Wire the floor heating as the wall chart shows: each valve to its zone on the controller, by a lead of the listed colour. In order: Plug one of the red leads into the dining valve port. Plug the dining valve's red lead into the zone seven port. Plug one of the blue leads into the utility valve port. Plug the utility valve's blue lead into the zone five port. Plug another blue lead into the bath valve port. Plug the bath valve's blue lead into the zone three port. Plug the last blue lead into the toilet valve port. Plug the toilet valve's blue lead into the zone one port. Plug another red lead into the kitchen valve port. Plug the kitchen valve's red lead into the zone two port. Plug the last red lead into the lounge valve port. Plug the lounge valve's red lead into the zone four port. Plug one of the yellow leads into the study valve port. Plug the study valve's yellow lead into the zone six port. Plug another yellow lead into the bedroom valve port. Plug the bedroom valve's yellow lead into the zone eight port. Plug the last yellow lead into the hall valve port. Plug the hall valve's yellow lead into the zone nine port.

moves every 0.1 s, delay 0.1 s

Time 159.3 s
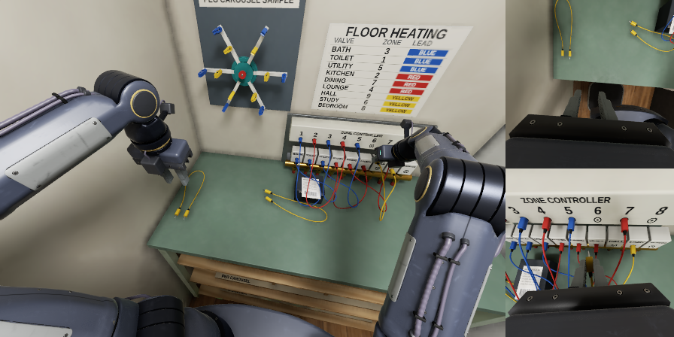C543 R620619394505580560600500492012e575551296 L453586333503599515598500482033e411541258

R508504527
R505503521
R502501515
R501500507
hold
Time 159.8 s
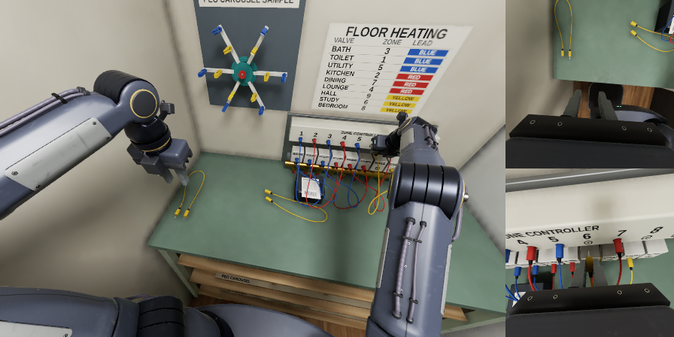C543 R624620407510580560599500483012e575563307 L452586333503599515598500482033e411541258

hold
hold
hold
R501499504500501500500
R502500508
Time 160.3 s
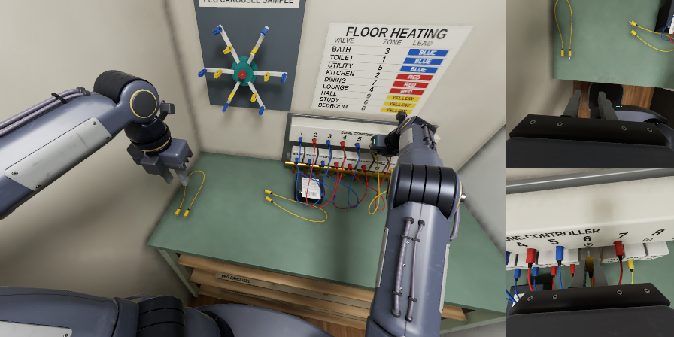C543 R624620408510580560599500483012e576564307 L452586333503599515598500482033e411541258

R502500509
R501500508
R502499508
R502499510
R502499511
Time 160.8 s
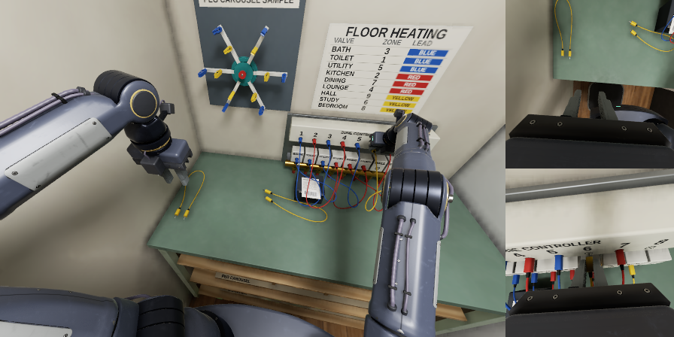C543 R625620413510580559598500482012e578570311 L452586333503599515598500482033e411541258

R502499510501500499500
R502499509
R501499505
R501499502
R500499499
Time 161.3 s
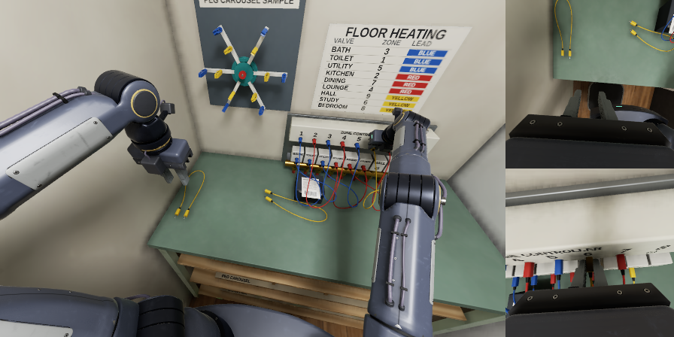C543 R626620415510581558598500483012e580576314 L453586333503599515598500482033e411541259

R500499498
hold
hold
R499499499500500500520
hold
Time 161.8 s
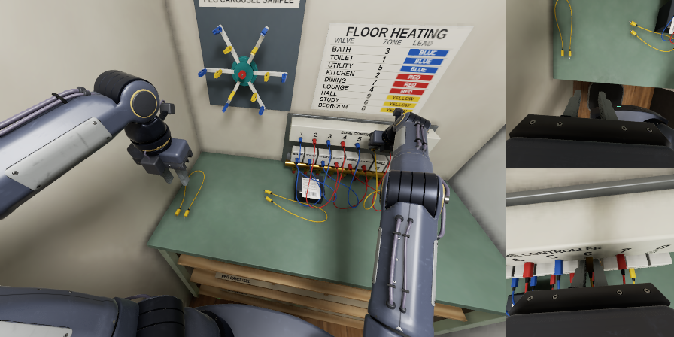C543 R626620414511580559598500482012e579573312 L452586333503599515598500482033e411541258

hold
hold
hold
hold
R500497497
R498488490
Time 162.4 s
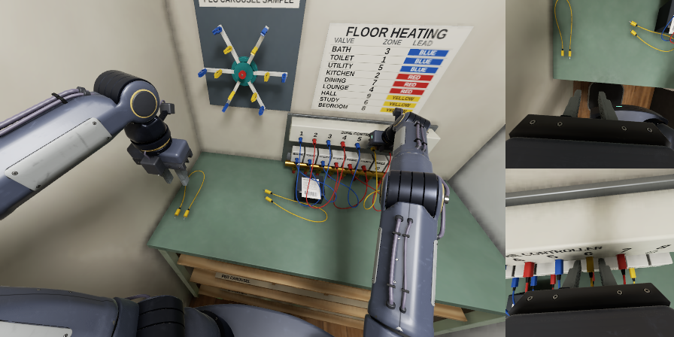C543 R625620414511580559598500482032e579573312 L452586333503599515598500482033e411541258

R493478481500499500500e488474488
R479473474500496500500e480462479
R463479471499491500500e477459473
R448495475498487500500
R439509481498484500500
